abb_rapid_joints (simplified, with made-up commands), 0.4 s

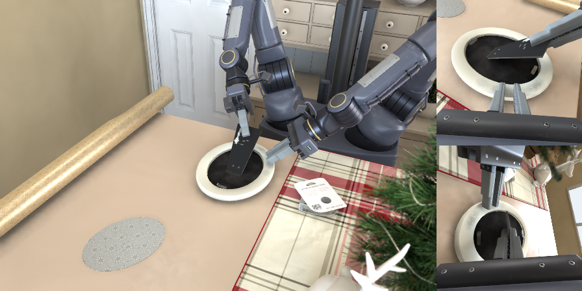R joints -17 -3 -23 134 82 19 -11, 437 -167 1037, 71 46 -52, 61 -3 80, 2. L joints -17 30 12 114 54 11 85, 446 -88 987, 31 -70 -64, -91 -41 0, 14. Torso joints 488. Camera 1301 141 1639, -75 -34 -58, -41 91 0
T_ROB_R: MoveAbsJ [-17.0,-3.1,-23.0,134.1,82.1,18.6,-11.4], v10, fine, tool0;
T_ROB_R: g_MoveTo 1.8;
T_ROB_L: MoveAbsJ [-16.7,30.4,11.9,114.2,53.9,11.4,84.9], v10, fine, tool0;
T_ROB_L: g_MoveTo 13.9;
Set_torso [487.9];

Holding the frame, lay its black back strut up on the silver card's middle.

T_ROB_R: MoveAbsJ [-16.9,-5.1,-21.4,133.0,72.8,17.7,-1.0], v40, fine, tool0;
T_ROB_R: g_MoveTo 0.0;
T_ROB_L: MoveAbsJ [-17.0,30.5,11.6,114.3,53.8,11.4,85.1], v10, fine, tool0;
